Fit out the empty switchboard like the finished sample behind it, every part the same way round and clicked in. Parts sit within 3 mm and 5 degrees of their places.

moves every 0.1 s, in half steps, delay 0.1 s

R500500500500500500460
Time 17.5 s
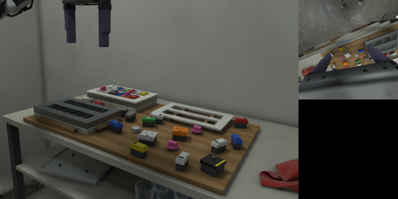C515 R465507391500600500425500566110e398477446

R504500505500500500460
R506500515499502502460
R517500541496506505500
R531502572494510508500
R546504598490512513500e501512506
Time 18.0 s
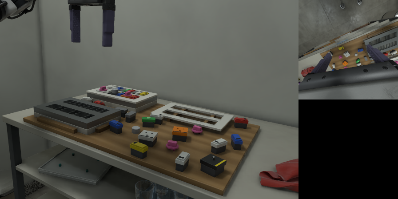C515 R467507397498600498427500568110e398479447

R552504616489514514460e507504500
R553502621489516514465e515486491
R553502624490518513500e531492489
R553502621490516513500e542490485
R549504611491514511500e550480478
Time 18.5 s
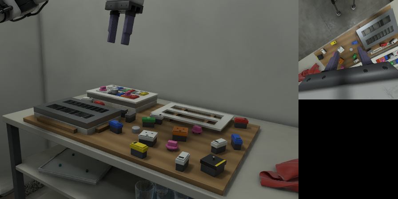C515 R479508427485598489437500577056e402480446

R537502584494512508500e542470475
R524498551496508505500e527474478
R512498524e513484487
hold
hold
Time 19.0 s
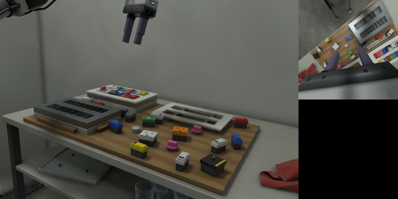C515 R486508442479597485442500582056e412475442

hold
B501499500
B505495500
B512487500
B521477500
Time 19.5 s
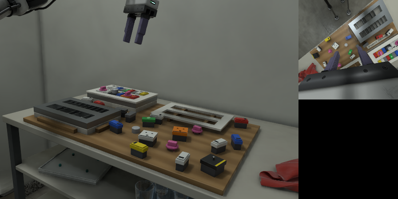C515 R488508442480597485442500582056e414475442

B529469500
B534464500
B537462500
B536462500
B534464500
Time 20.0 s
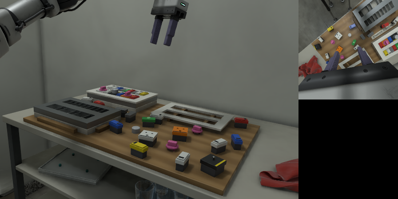C515 R513508443479597485442500582056e439475443

B529469501
B523476501
B514485500
hold
hold
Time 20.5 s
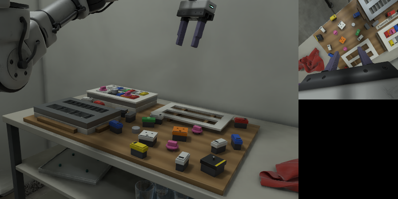C515 R528508444479597485442500582056e453475443

hold
hold
hold
hold
hold
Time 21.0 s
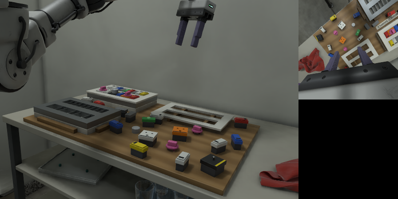C515 R527508443479597485442500582056e453475443

R492504504500498500500
R481512511501496498500
R455526529502490497500
R429538546504482495500
R408550560505478494500
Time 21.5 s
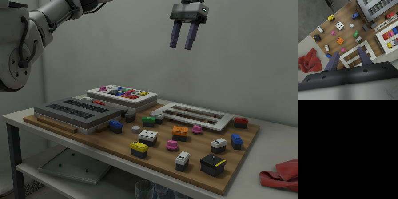C515 R521512447481597486438500579056e448476445

R400556564505476494500e377518522
R396560566505474494500e376520513
R395560568505474494500e380524506
R395558568506474495500e387526499
R395558568506474495500e393526491
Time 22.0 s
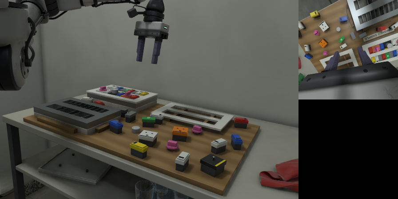C515 R495526464490599487423501563056e417481450

R396558566506476495500
R396558569508476496500
R396558569508474496500
R395560568508474496500
R393560569508474496500
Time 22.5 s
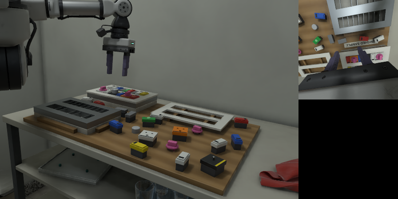C515 R468541481497600492410500544056e392489446

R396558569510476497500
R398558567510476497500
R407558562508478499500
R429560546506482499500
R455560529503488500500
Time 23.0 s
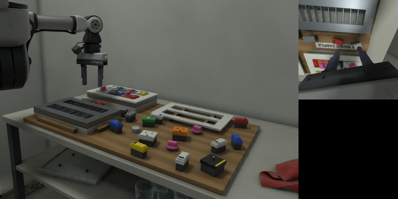C515 R443556497500600499403500525056e375498439

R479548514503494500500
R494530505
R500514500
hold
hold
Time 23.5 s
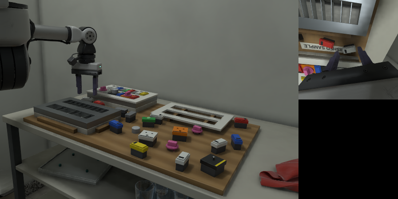C515 R439565500500600500402500521056e372503438

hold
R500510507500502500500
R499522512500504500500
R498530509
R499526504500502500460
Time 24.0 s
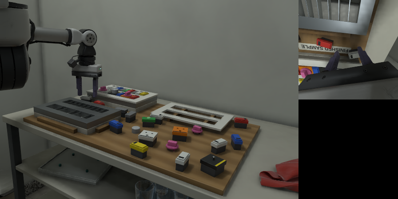C515 R438569501500600500403500523056e373505439

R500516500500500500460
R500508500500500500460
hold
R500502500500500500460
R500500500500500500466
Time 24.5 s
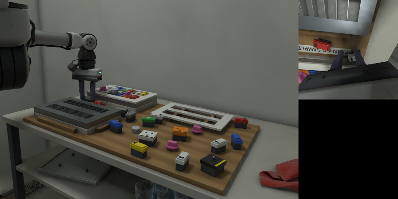C515 R438571501500600500403500523026e373506439

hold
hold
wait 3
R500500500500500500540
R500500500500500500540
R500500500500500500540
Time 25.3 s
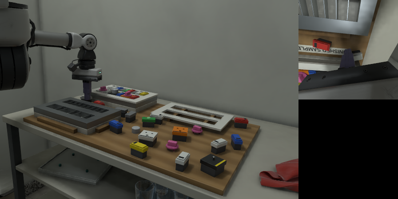C515 R438571501500600500403500523000e373506439

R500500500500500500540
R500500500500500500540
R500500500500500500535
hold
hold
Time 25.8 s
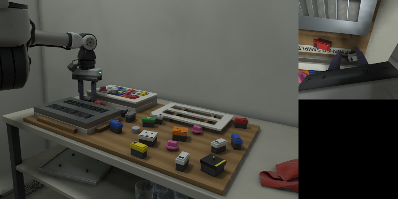C515 R438571501500600500403500523055e373506439

R500498500
R500488500
R500478500
R500470500
R500472500
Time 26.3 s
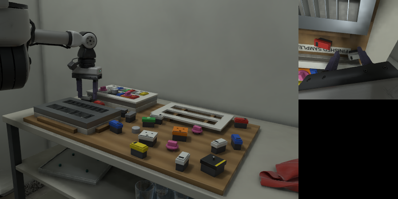C515 R438568501500600500403500523056e373504439

R500482500
hold
hold
hold
R493500512500502500500
R489500524500504500500
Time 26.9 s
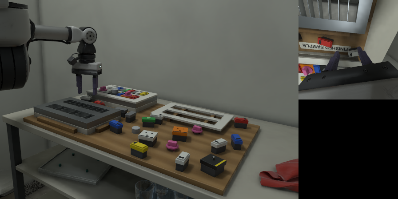C515 R438565501500600500403500523056e373503439

R485500529
R488500526
R491500515
hold
hold
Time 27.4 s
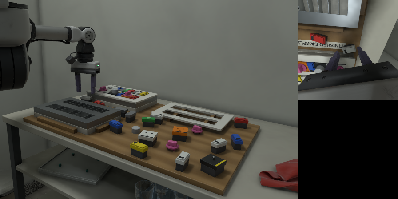C515 R435565507500600500403500525056e375504440

hold
R499506502
R498512503
R496518505500502500500
R498518503
R499520502
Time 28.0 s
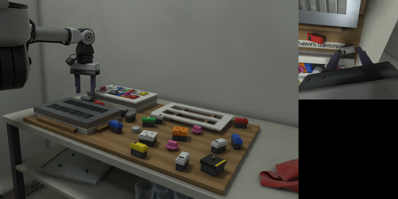C515 R435568508500600500403500525056e375505440

R500520500500500500460
R500514500500500500460
R500506500500500500460
R500502500500500500460
R500502500500500500490
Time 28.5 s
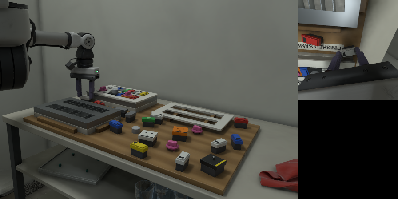C515 R435571508500600500403500525044e375507440

R500502500500500500490
R500502500500500500490
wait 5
R500484500
R500464500
R500432497500496500500
R496418489500486500500
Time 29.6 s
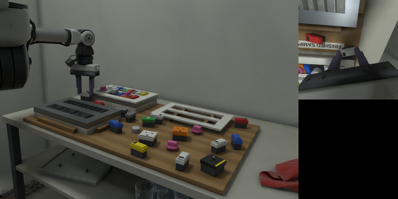C515 R435564508500600500403500524044e375503440

R490434467500462500500
R483468444500434500500
R475490420500408500500e449468451
R471496410498392499500e444462439
R470500404498386499500
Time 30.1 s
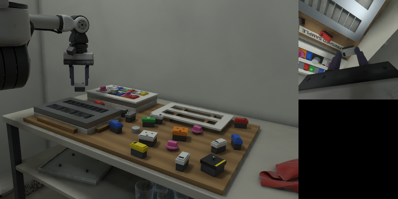C515 R431555495500600501404500474044e368496433

R471502410498392499500
R478502430500416500500
R487502455498444499500
R494506478497472500500
R498510493
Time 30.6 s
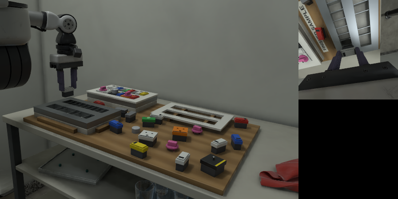C515 R426556477500600500447500415044e357488418

R500508500500498500500
R500504500
hold
hold
R499508512
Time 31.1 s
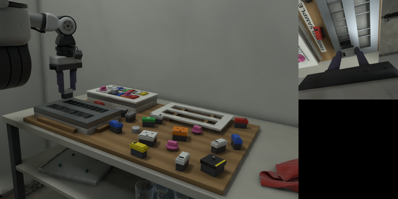C515 R426557477500600500448500415044e357488418

R499518522500502500500
R498526519
R500528507
R500530500
R501530498
